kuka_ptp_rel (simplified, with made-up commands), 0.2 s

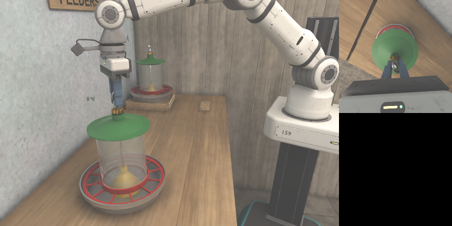R joints 41 47 58 -1 74 166, 577 -452 1082, 1 -2 -100, -46 -89 1, 19. Torso joints 547. Base. Camera 1032 21 1296, -78 -51 -37, -54 84 -1

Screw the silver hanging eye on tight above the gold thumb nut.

PTP_REL {A1 -0.05, A2 0.03, A3 -0.10, A4 -0.20, A5 0.19, A6 -2.17}
GRIP(46.6)
